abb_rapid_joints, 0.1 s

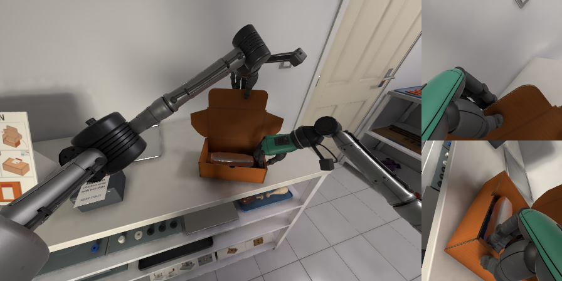R joints 48 36 -36 91 84 -76 -64, 532 -115 972, 25 11 -96, -3 99 11, 4, tips 15 36 124, 21 54 126, 5 55 125, -12 56 122, -28 51 109. L joints 85 8 -58 78 25 -85 53, 642 -29 1183, 34 0 -94, -94 0 -34, 3, tips 15 -38 125, 21 -55 126, 4 -56 126, -13 -57 122, -27 -59 109. Torso joints 300. Base. Head 9 33. Camera 118 13 1370, 79 12 -60, 15 -99 -1
T_ROB_R: MoveAbsJ [48.1,36.5,-35.9,91.0,83.9,-75.6,-64.3], vmax, fine, tool0;
T_ROB_R: g_MoveTo 3.5;
T_ROB_R: Set_thumb [15.4,36.2,123.5];
T_ROB_R: Set_index [21.1,54.3,125.8];
T_ROB_R: Set_middle [4.8,55.1,124.6];
T_ROB_R: Set_ring [-12.1,55.8,121.6];
T_ROB_R: Set_little [-28.1,50.9,109.3];
T_ROB_L: MoveAbsJ [84.6,8.3,-58.2,78.4,24.7,-85.4,53.2], vmax, fine, tool0;
T_ROB_L: g_MoveTo 3.0;
T_ROB_L: Set_thumb [15.4,-37.5,125.0];
T_ROB_L: Set_index [21.1,-54.9,126.0];
T_ROB_L: Set_middle [4.3,-56.1,125.6];
T_ROB_L: Set_ring [-12.7,-57.1,121.7];
T_ROB_L: Set_little [-27.3,-59.3,109.3];
Set_torso [300.2];
Set_base [0.0,0.0,0.0];
Set_head [8.6,33.2];

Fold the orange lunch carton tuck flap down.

T_ROB_R: MoveAbsJ [48.0,36.2,-36.1,90.2,83.7,-75.3,-64.8], vmax, fine, tool0;
T_ROB_R: g_MoveTo 0.0;
T_ROB_R: Set_thumb [19.4,66.7,109.1];
T_ROB_R: Set_index [19.1,34.3,116.8];
T_ROB_R: Set_middle [5.0,46.1,120.0];
T_ROB_R: Set_ring [-11.3,50.7,119.6];
T_ROB_R: Set_little [-28.0,50.9,109.3];
T_ROB_L: MoveAbsJ [84.6,8.2,-58.2,78.2,24.7,-85.4,53.2], vmax, fine, tool0;
T_ROB_L: g_MoveTo 0.0;
T_ROB_L: Set_thumb [15.4,-38.5,124.0];
T_ROB_L: Set_index [21.1,-50.4,125.8];
T_ROB_L: Set_middle [4.3,-51.1,124.6];
T_ROB_L: Set_ring [-12.7,-52.1,121.7];
T_ROB_L: Set_little [-27.3,-58.3,109.3];
Set_base [0.1,-0.1,0.0];
